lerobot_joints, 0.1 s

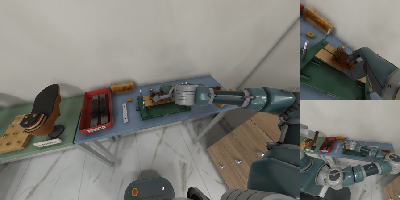R joints 94 61 -104 130 35 -63 79, 519 -135 870, 23 3 -97, 97 12 23, 23, tips 15 29 124, 24 67 125, 6 67 125, -10 42 56, -22 42 51. Torso joints 580. Base. Camera 131 -13 1299, 66 -7 -75, -11 -99 0
{"j1.pos": 94.1, "j2.pos": 60.8, "j3.pos": -103.6, "j4.pos": 129.8, "j5.pos": 35.1, "j6.pos": -63.0, "j7.pos": 78.8, "grip.pos": 24, "thumb_x.pos": 15.0, "thumb_y.pos": 28.9, "thumb_z.pos": 123.7, "index_x.pos": 24.1, "index_y.pos": 66.6, "index_z.pos": 125.3, "middle_x.pos": 6.3, "middle_y.pos": 67.0, "middle_z.pos": 124.8, "ring_x.pos": -10.4, "ring_y.pos": 42.5, "ring_z.pos": 55.8, "little_x.pos": -22.0, "little_y.pos": 42.1, "little_z.pos": 50.8, "t1.pos": 579.7, "forward.pos": 0.0, "left.pos": 0.0, "turn_left.pos": 0.0}

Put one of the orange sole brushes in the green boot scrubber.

{"j1.pos": 93.5, "j2.pos": 61.7, "j3.pos": -103.7, "j4.pos": 130.6, "j5.pos": 34.3, "j6.pos": -62.5, "j7.pos": 79.3, "grip.pos": 9, "thumb_x.pos": 16.6, "thumb_y.pos": 45.3, "thumb_z.pos": 118.5, "index_x.pos": 22.7, "index_y.pos": 57.4, "index_z.pos": 122.1, "middle_x.pos": 6.0, "middle_y.pos": 57.9, "middle_z.pos": 121.7, "ring_x.pos": -10.6, "ring_y.pos": 42.7, "ring_z.pos": 55.6, "little_x.pos": -21.4, "little_y.pos": 41.6, "little_z.pos": 51.0, "t1.pos": 579.8, "forward.pos": 0.0, "left.pos": 0.0, "turn_left.pos": 0.0}
